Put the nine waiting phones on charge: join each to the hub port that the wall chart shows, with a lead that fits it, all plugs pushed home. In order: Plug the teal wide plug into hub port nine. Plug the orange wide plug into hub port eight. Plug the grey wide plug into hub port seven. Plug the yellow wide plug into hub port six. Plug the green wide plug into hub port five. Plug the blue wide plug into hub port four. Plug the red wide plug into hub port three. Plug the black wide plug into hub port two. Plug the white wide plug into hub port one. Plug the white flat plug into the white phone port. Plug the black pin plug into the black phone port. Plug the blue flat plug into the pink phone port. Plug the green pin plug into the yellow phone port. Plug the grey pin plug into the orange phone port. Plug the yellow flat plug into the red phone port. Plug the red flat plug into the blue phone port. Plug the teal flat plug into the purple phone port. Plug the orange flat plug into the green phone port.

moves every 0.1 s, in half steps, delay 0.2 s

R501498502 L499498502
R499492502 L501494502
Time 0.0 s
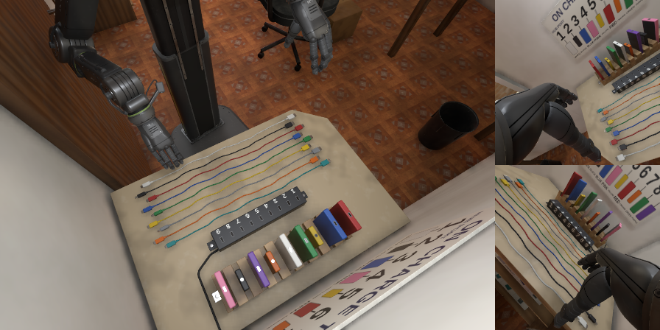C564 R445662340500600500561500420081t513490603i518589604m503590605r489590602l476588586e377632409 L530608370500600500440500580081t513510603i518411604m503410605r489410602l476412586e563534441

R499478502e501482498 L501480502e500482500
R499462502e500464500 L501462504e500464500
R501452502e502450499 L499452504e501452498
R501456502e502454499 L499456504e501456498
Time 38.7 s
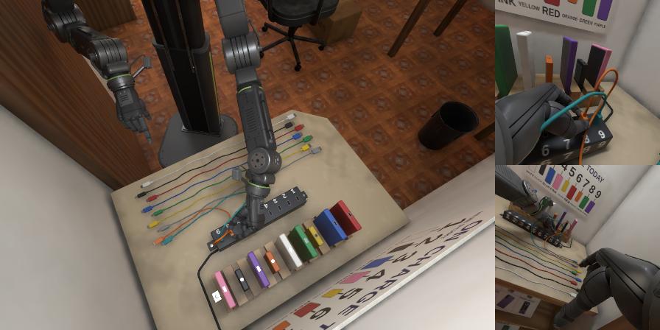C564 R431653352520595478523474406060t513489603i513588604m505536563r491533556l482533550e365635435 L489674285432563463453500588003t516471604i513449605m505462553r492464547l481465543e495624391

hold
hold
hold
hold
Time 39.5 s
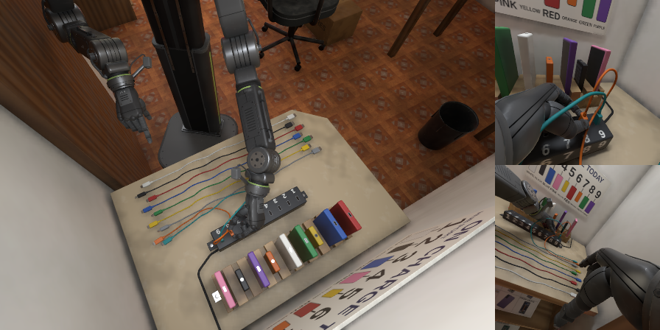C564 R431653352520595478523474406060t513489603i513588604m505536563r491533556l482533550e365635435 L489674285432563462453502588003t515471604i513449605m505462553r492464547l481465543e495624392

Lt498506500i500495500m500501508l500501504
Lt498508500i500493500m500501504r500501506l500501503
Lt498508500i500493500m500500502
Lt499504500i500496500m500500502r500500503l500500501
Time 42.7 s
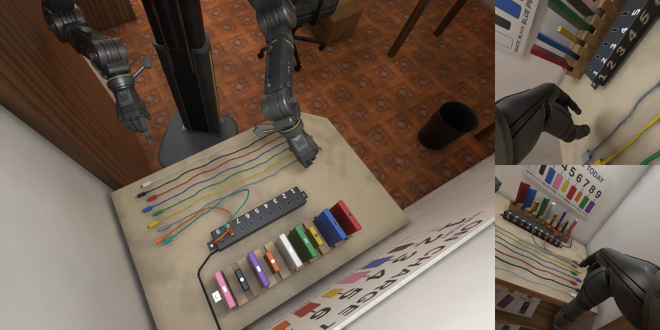C564 R431653352520596478523474406060t513489603i513588604m505536563r491533556l482533550e365635435 L540673338531594516454501589012t513478605i513444605m505464562r492466556l482467550e521623427

L538538546521500463500
L526538532518500468500
L512528520
L505514509506500490500
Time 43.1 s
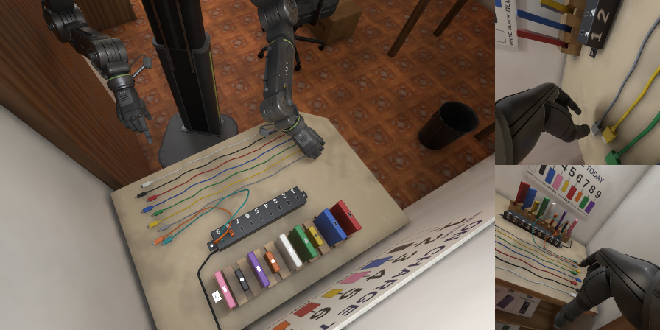C564 R431653352520596478523474406060t513489603i513588604m505536563r491533556l482533550e365635435 L550678348552581528453500588012t513478605i513444605m505464562r492466556l482467550e522623429

hold
hold
hold
L499512502
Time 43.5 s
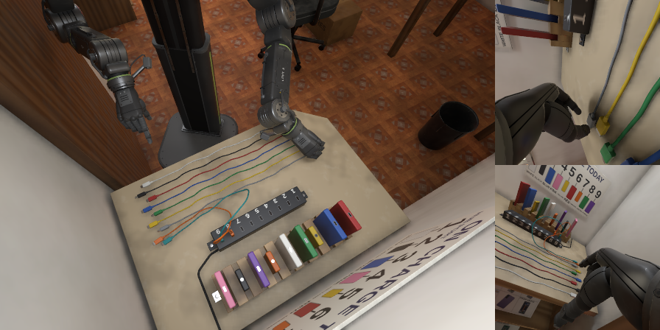C564 R431653352520596478523474406060t513489603i513588604m505536563r491533556l482533550e365635435 L552681350559574531453500588012t513478605i513444605m505464562r492466556l482467550e520624428

L499524502500502500500
L497530503
L497526503
hold
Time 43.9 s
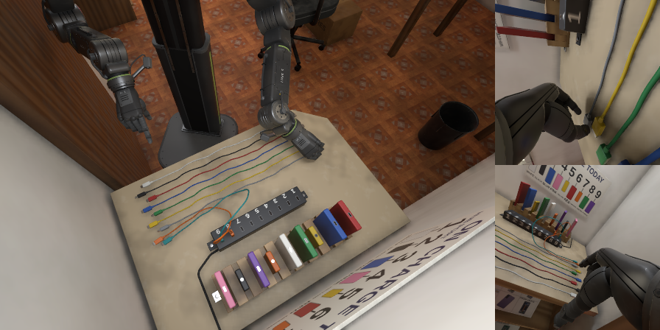C564 R431653352520596478523474406060t513489603i513588604m505536563r491533556l482533550e365635435 L552684350559574531454500589012t513478605i513444605m505464562r492466556l482467550e520624428

Lt504500500
L499506502t505497500i500502500
L498506501500500500500t505495500i501504500
Li501505500
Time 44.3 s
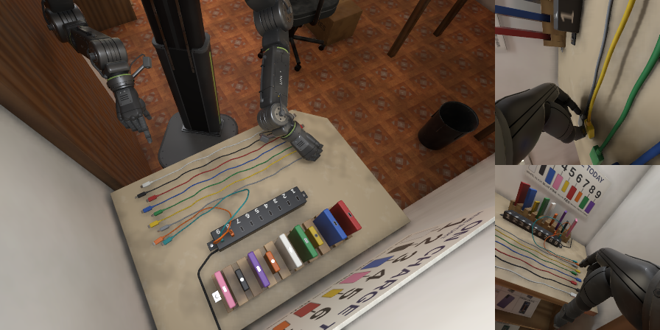C564 R431653352520595478523474406060t513489603i513588604m505536563r491533556l482533550e365635435 L552686350560574531454500589011t508477604i512443605m505464562r492466556l482467550e519624427

Lt504496501
Lt504497501i501506500
Lt502496500i501506500
Lt501499500i501504500
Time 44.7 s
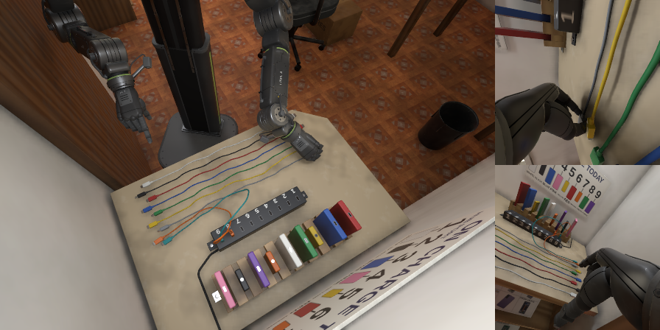C564 R431653352520595478523474406060t513489603i513588604m505536563r491533556l482533550e365635435 L552686350560574530454501589006t511473604i512445606m505464562r492466556l482467550e519625427

L499508504t501495498i501507497r500500499l500500499
Lt501490497i502512496m500500498r500500497l500500498
Lt502488496i503515495m500500497l501500498
L499506504l501500498
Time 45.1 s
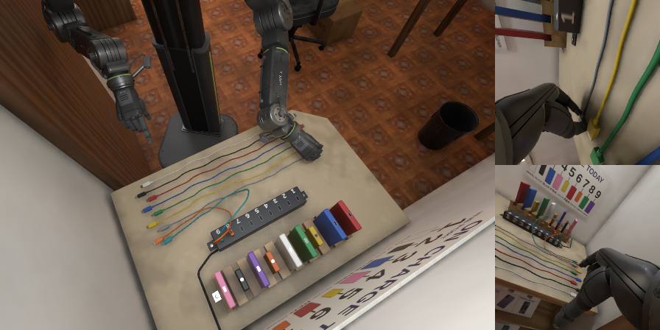C564 R431653352520595478523474406060t513489603i513588604m505536563r491533556l482533550e365635435 L552686350560574530454501589004t512471604i512445606m505464562r492466555l482467550e519625427

L497500505m500500497r500500498l501499498
L497492505r500500498
L499478504t501491497m500500497r500500498l500500498e514490506
L499468502r500500498l500500498
